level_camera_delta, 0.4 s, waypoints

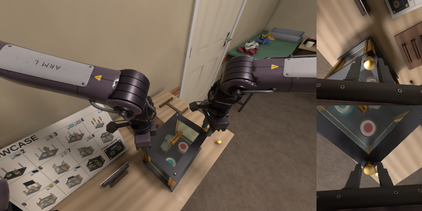R 206 434 276, 0 100 0, -9 0 100, 32. L -53 435 214, 0 100 0, -14 0 99, 32. Base. Head 3 46. Camera 641, 0 72 70, 100 0 0

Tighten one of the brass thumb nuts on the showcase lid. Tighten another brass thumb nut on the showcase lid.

R500500499500428500484 L499500501500428500484 B500500500 E501500
